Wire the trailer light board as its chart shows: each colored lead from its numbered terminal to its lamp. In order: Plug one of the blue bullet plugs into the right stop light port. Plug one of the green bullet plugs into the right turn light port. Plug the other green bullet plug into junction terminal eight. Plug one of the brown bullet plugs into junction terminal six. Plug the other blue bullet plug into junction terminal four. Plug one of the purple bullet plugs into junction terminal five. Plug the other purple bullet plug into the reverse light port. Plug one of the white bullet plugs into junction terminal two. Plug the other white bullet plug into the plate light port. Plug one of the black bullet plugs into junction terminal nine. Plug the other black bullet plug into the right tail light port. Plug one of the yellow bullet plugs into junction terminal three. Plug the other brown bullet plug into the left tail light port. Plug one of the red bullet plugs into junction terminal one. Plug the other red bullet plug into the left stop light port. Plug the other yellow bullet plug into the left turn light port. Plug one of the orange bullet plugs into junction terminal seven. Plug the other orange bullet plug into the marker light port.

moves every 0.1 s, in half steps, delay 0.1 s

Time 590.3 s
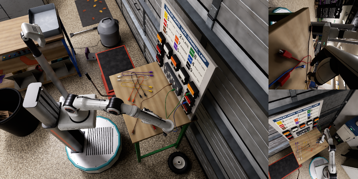C558 R505874432496556583400500495011t521543676i526591678m501559598r486557593l470555584e449789405

Rm501499495
Ri498499500m501499496
Rm501499497
Rm502500498
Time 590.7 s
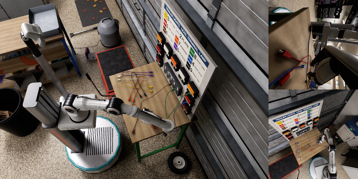C558 R505874432496556583400500495010t521543676i524591678m502558592r486557594l470555584e449789405

hold
R498502501m502500500
R497512504m502500500
R496526506
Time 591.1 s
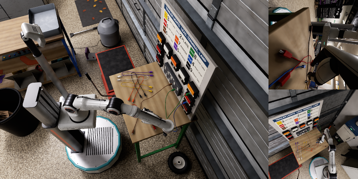C558 R505875433496556583400500495010t521543676i523591678m505557590r486557594l470555584e450789405

R495530507498498501500m502500500
R496528506
R499522503
R498518501
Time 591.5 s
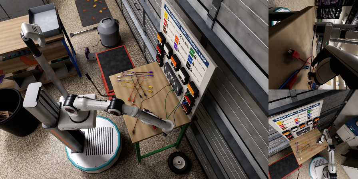C558 R504881434494556583400499494010t521543676i523591678m507557590r486557594l470555584e451793405

R498512501
R497508499
R497504499
hold
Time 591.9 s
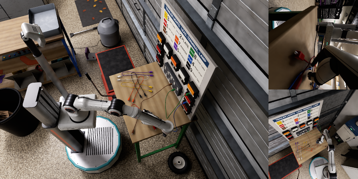C558 R504884434495556583400500494010t521543676i523591678m507557590r486557594l470555584e451796405

hold
Rt500502500i499497500m502505515
R500502500t500504500i499494500
hold
R498500501t500504500i500493499
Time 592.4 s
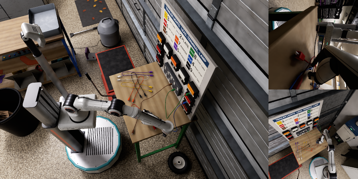C558 R505885434495556583400499494008t521545676i522588679m509561604r486557594l470555584e451796405

Rt500504500i501493499
Ri501494500
Rt500501500i500498500
Rt501506498i501494498m500500499r500500498l500500499
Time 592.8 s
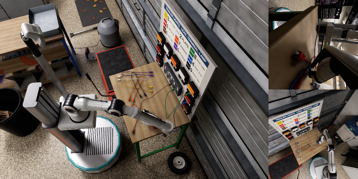C558 R505885434495556583400500494003t521548677i522582679m509562605r486557594l470555584e451796405

Rt501514495i502486494m500499495r500500496l500500496
Rt502517495i503484494r500500496l501501496
Rt501509498i502492497m500500495r500500496l501501496
Rt500506499i501494498m500500495r500500496l501501496
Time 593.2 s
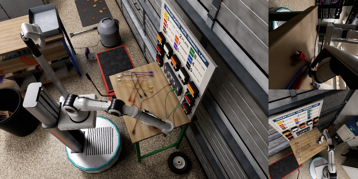C558 R505885434495556583400500494000t522551676i523580677m509562601r486557590l470556581e451796405

Rr500501496
Rm500500496r500501496l501501497
Rt501508498i501492498m500500496r500501496l500501497
hold
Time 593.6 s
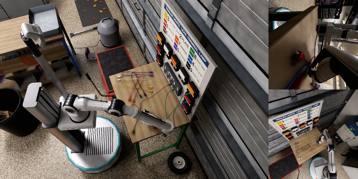C558 R505885434495556583400500494000t521550676i523580677m509562596r486557585l470557577e451796405

Rm500500496r500501496l500501497
Rm500500496l500501497
hold
Rm500501497r499502498l500501499
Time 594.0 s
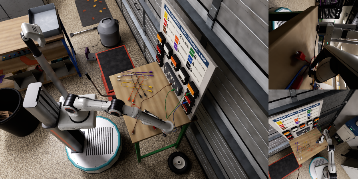C558 R505885434495556583400500494000t521550676i523580678m510562591r486558581l469559573e451796405

R498500501
hold
Rm500501500r500502499
Rt501511497i502489496
Rt501513496i502487495
Rt502516495i503484494
R496488502t502517494i503483493
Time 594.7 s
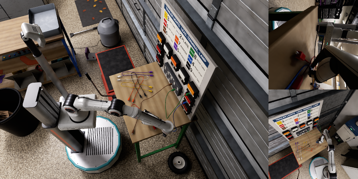C558 R505885434495556583400500494000t521551676i523580678m510564589r486561579l469560572e451796405

R498470501t502519494i503481493
R498448501499502498500t501515495i502485494
R494430501500504500500t501508497i502491497m500500499
R489412501500508500500t501507498i501492498
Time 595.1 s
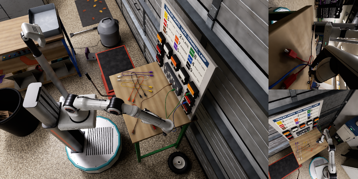C558 R505877434496556583400500495000t521551676i523580678m510564589r486561579l469560572e450791406

R486402502500514500500t501510497i502490497
R484392503501522502500t501512497i502487496
R482392504501526502500t501515496i502485495
R481390507501528502500t502516495i503483494m499500501
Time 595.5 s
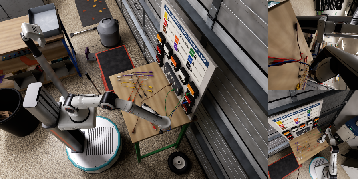C558 R503855435508557582400500509000t522551676i523580678m510564588r486561579l469560572e443772405

R478392510501528502500t502518494i503481493
R472410529501528502500t502518494i504480492
R460434555502528504500t502519494i503479492
R456472575502528504500
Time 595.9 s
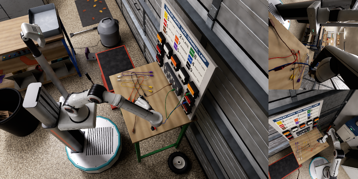C558 R499835439526558577405500531000t522552676i524580678m509564589r486561579l469560572e427750407

R457510581503526501500
R456538583501526502500
R454548584501528502500
R457550590500530500500
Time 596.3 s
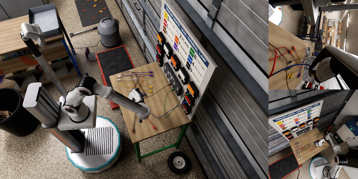C558 R491838457541558570414499551000t522552676i523580678m509564589r486561579l469560572e414738414

R466550590500530500500
R492544588498530501500
R525536584499530503500
R558524570499530503500
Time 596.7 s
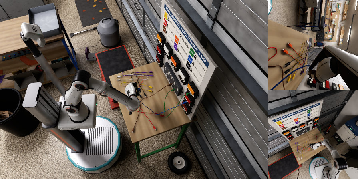C558 R489849476556559558428500570000t522552676i523580678m509564589r486561579l469560572e406733421

R582512554500530500500
R594500543500530500500
R598498542500530500500
R600498541499530498500
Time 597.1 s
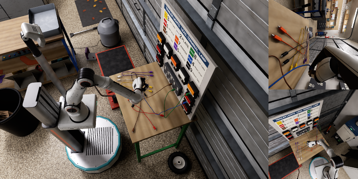C558 R508852487566561544446499584000t522552676i523580678m509564589r486561579l469560572e411736427

R596498538499530498500
R587498533501524497500
R579498531501518497500
R570498526501512497500
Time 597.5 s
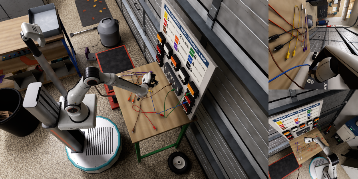C558 R528852494573561530462500593000t522552676i523580678m509564589r486561579l469560572e418741432

R561496521501508497500
R551496518
R540498514
R526498508
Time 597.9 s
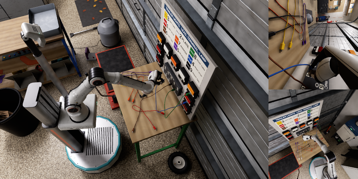C558 R541852499575561526467501594000t522552676i523580678m509564589r486561579l469560572e424746435

hold
Ri503480493
Rt501512496i502486495m500500499
Rt501507498i501491497
